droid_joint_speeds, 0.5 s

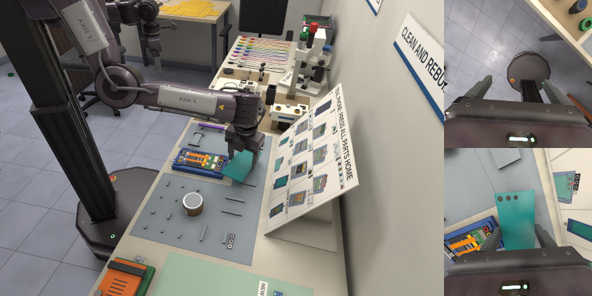R joints 13 27 5 65 -70 -63 16, 457 -391 54, 1 0 -100, 66 -75 1, 72. L joints -32 12 -18 130 1 -97 21, 269 148 163, 0 0 -100, 0 -100 0, 110. Torso joints 872. Base. Camera 200 -932 652, 24 70 -68, 95 -31 2

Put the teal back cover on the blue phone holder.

[-0.53, -0.60, 0.61, 0.72, 0.05, -0.52, 1.09, 0.37, 0.00, 0.00, 0.00, 0.00, 0.00, 0.00, 0.00, 0.00, -0.001, 0.000, 0.000, 0.000]
